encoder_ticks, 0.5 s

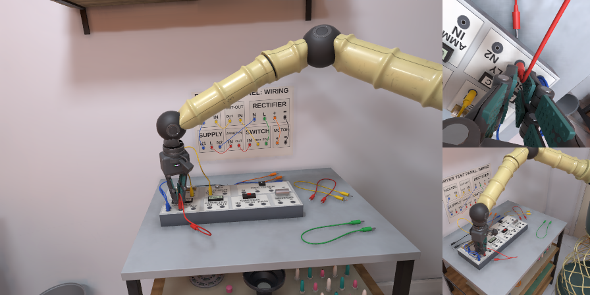R joints 114 3 51 75 120 63 81, 857 109 90, 10 -4 -99, 40 92 0, 10. Torso joints 530. Camera 176 597 499, 66 -68 -30, -73 -68 -6
3348,2087,2625,2905,3417,2762,2970,10,530

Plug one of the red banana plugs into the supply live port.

3339,2084,2620,2902,3412,2756,2971,0,529
